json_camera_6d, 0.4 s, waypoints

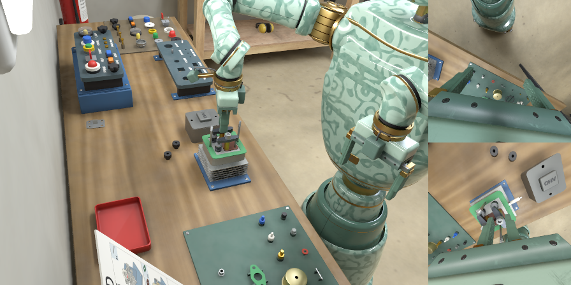R 24 -48 978, -6 75 66, -5 -66 75, 24. L 324 70 787, -7 76 65, 59 56 -58, 110. Base. Camera 740, 6 -76 -65
{"right": {"position": [0.024, -0.048, 0.978], "rotation": [-0.997, -0.015, -0.077, -0.048, -0.658, 0.751], "gripper": 0.024}, "left": {"position": [0.324, 0.070, 0.787], "rotation": [0.804, -0.344, 0.485, 0.591, 0.557, -0.584], "gripper": 0.110}, "base": [0.000, 0.000, 0.000]}

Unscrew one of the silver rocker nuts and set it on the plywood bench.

{"right": {"position": [0.024, -0.048, 0.977], "rotation": [-0.662, -0.520, 0.540, 0.747, -0.399, 0.532], "gripper": 0.024}, "left": {"position": [0.324, 0.070, 0.787], "rotation": [0.804, -0.346, 0.483, 0.591, 0.551, -0.589], "gripper": 0.110}, "base": [0.000, 0.000, 0.000]}
